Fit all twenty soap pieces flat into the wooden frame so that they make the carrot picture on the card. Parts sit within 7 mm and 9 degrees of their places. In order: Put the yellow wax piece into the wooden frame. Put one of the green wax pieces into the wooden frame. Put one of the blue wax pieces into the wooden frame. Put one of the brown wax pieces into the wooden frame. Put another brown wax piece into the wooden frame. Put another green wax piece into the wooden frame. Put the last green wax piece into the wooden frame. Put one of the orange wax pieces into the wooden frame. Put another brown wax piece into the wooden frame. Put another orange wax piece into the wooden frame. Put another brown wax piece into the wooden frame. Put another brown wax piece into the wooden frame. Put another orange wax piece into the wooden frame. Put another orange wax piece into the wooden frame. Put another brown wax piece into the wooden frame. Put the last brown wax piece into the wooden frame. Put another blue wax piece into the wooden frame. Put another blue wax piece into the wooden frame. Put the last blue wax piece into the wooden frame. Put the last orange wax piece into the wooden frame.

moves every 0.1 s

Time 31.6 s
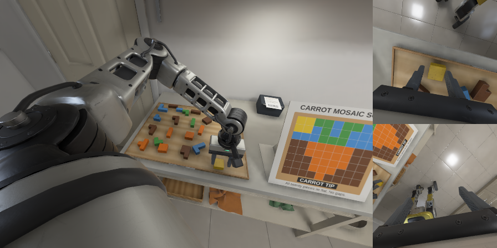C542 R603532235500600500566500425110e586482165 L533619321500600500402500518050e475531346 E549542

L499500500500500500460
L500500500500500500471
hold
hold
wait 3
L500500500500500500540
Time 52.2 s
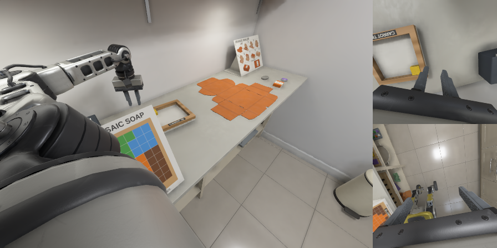C542 R603531235500600500566500425110e586482165 L439592384500600500401500484030e407541319 E549542

B499500501
B495500507
B488500517
B480499530
R498499500 L498500499 B472499542
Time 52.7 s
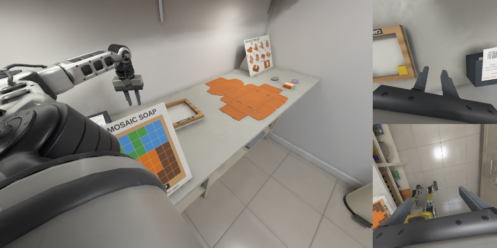C542 R603531235500600500566500425110e586482165 L439593384500600500401500484030e410541322 E549542

L498499499 B464498553
L498499499500499500500 B458498561
B454497568
B451497573
R500500500 L500500500 B449497576
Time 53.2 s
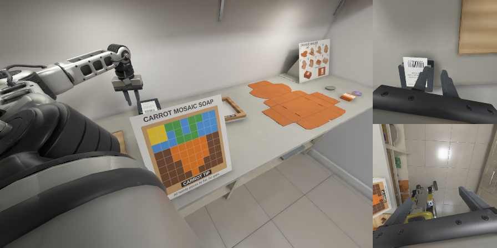C542 R603531236500600500566500425110e586482165 L439592384500600500401500483030e412541323 E549542

B448496577
B449496575
B452497571
B456497565
B461498558
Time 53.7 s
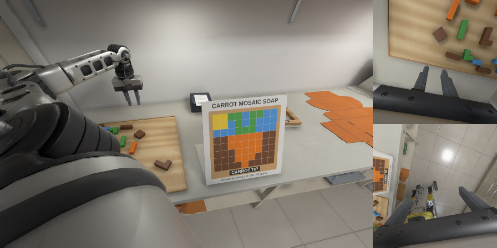C542 R603531236500600500566500425110e587482165 L439593384500600500401500483030e411541322 E549542

B468498548
L502500500 B475499537
R502501500 B483500526
L502500501 B492500513
R501500500 L502500502500501500500
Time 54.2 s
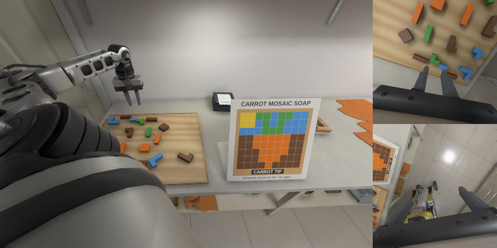C542 R603531235500600500566500425110e586482166 L439592384501600500401501484030e408541319 E549542

R502501500
L501500500
hold
hold
hold
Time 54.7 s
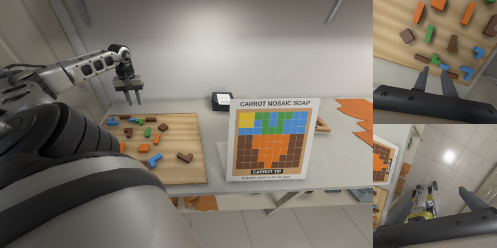C542 R603531235500600500566500425110e586482165 L439592384501600500401501484030e407541319 E549542

L500502500
L500511500
L500522499
L500534498
L500541498
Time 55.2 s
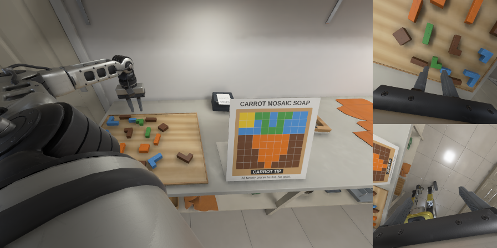C542 R603531235500600500566500425110e586482165 L439604384500600500401500484030e407540319 E549542

L500537499
L500527499500499500500
L500514499
hold
L500500500
hold
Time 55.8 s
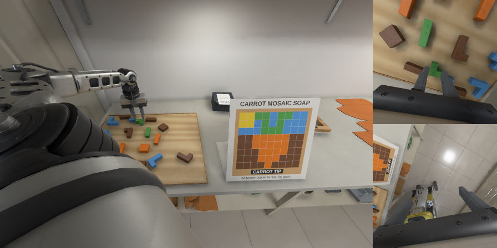C542 R603531235500600500566500425110e586482165 L439614384500600500401500483030e408539321 E549542

hold
hold
hold
L501500501
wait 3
L500509498e500504499
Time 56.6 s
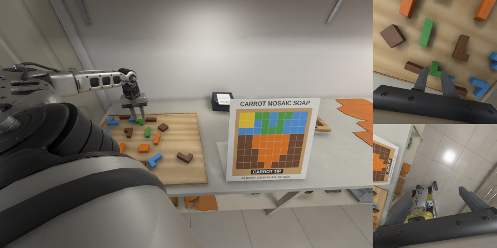C542 R603531235500600500566500425110e586482165 L440614384500600500401500483030e409539321 E549542

L500517497e501502501
L500518498e502498502
L500515499500501500500e504496505
L501509500e503495504
Le502498502
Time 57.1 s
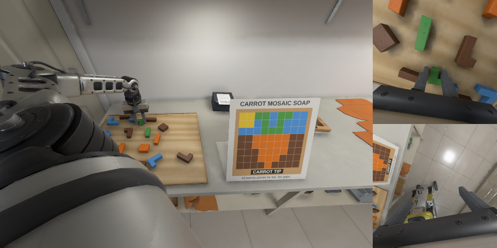C542 R603531235500600500566500425110e586482165 L440621383500600500401500484030e410539323 E549542

hold
hold
L499500500500500500470
L500500500
hold
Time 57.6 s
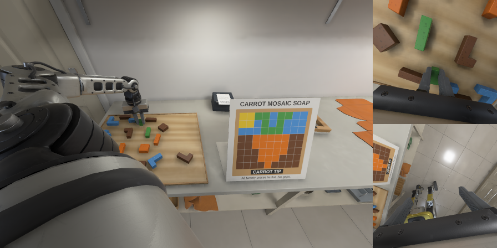C542 R603531235500600500566500425110e586482165 L440622383500600500401500484018e410539323 E549542

hold
hold
L500500500
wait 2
L500488500
L501475501500498500500
L508464508500494500500
L517459517500489500500
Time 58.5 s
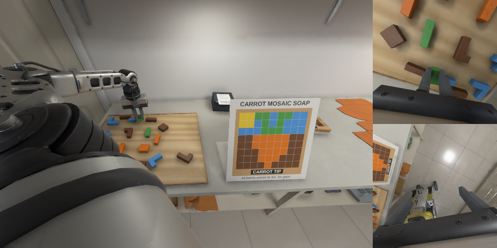C542 R603531235500600500566500425110e586482165 L441612384501600500402501480018e409539322 E549542

L525461525500485500500
L529466529500483500500
L532469531500483500500
L532472531500484500500
L527478527500488500500
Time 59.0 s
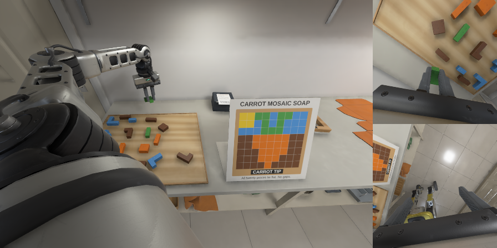C542 R603531235500600500566500425110e586482165 L456594400501600500412501452018e424533335 E549542

L519485520500493500500
L510492510
L503497503501499500500
hold
hold
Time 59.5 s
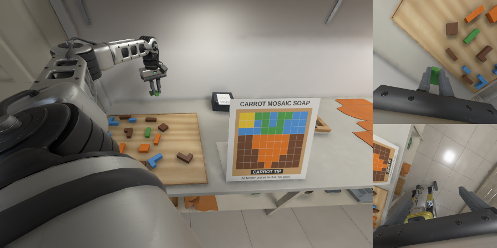C542 R603531235500600500566500425110e586482165 L462589405501600500416501446018e431531339 E549542

B501500499
B505500493
B512500483
B520499470
R502501500 L503501501 B529499458
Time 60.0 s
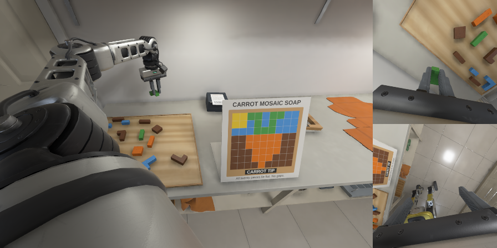C542 R603531235500600500566500425110e586482165 L462589405501600501416501446018e432531339 E549542

B536498447
L502500501 B542498438
B546497432
L502500500 B549497427
R501500499 B551496424
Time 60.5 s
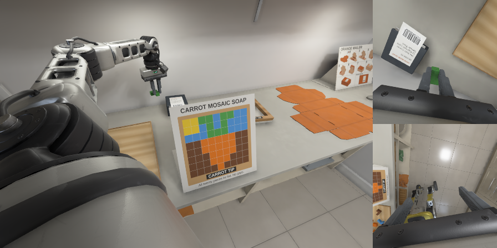C542 R603531235500600500566500425110e586482165 L463589405501600500416501446018e432531339 E549542

B551496423
B550497426
B547497430
R499500500 B544497435
L499499499 B538498443
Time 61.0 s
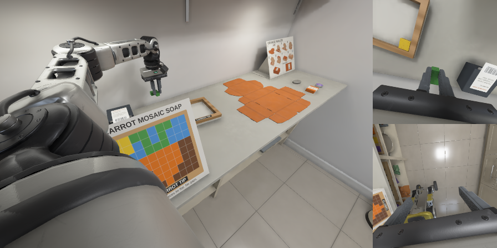C542 R603531235500600500566500425110e586482165 L463590405501600500416501446018e432531339 E549542

B532499452
B524499463
R498499500 L498499500 B516499476
L498499499 B508500489
R499499500 L497499499
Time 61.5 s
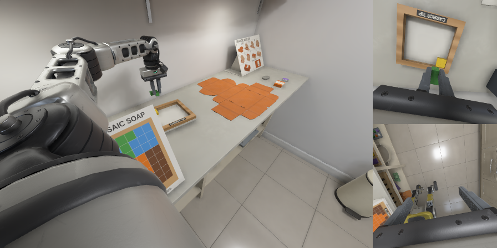C542 R603532235500600500566500425110e586482165 L462589405500600500416501446018e431531339 E549542

hold
hold
L501500500
hold
hold
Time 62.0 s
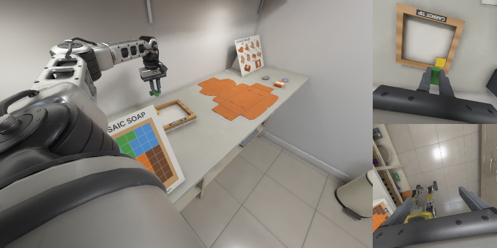C542 R603531235500600500566500425110e586482165 L462589405501600501416501446018e431531339 E549542

hold
hold
L503512502
L505525504
L506532506
L506532506
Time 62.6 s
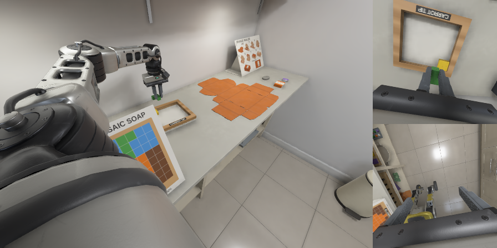C542 R603531235500600500566500425110e586482165 L463596406501600500416501446018e435533341 E549542

L505528505
L505524504
L504519504
L503515503
L503512502
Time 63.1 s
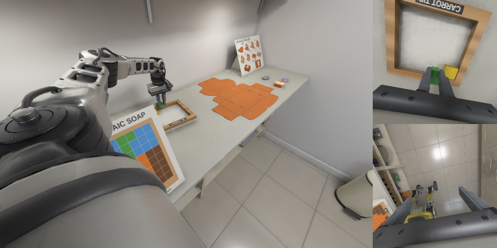C542 R603531235500600500566500425110e586482165 L466611409501600500416501446018e441537343 E549542

L501509501
L501505501
hold
hold
hold
L499499500500499500500
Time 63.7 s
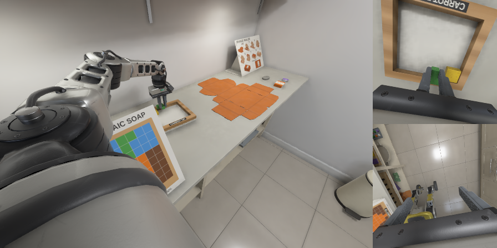C542 R603531235500600500566500425110e586482165 L466613409501600501416501446018e442538344 E549542

hold
L500501500
L500502500
L500504500
L500505500
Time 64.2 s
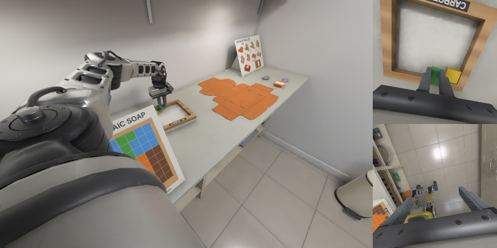C542 R603531235500600500566500425110e586482165 L466614409501600500416501446018e443538344 E549542

L500506500
L499505500
L499505500
L500505501
L500506501
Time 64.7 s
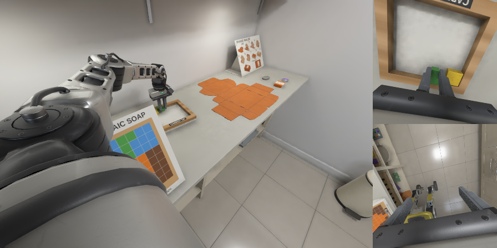C542 R603531235500600500566500425110e586482165 L466617409501600501416501446018e444540344 E549542

L500506500
L500506500
L500504501
L500502501
L500501500
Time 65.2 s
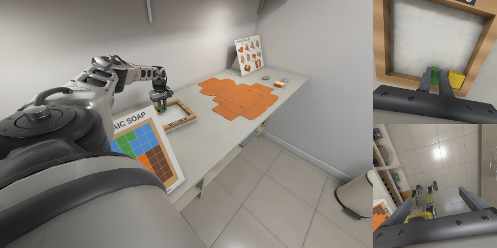C542 R603531235500600500566500425110e586482165 L466620409501600501416501446018e445541344 E549542

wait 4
L499500500
L499500499
hold
hold
hold
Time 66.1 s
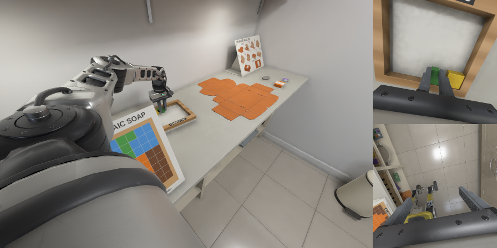C542 R603531235500600500566500425110e586482165 L466620409501600501416501446018e444541344 E549542

L500500500500500500510
L500500500500500500507
hold
hold
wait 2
L500488496500496500505
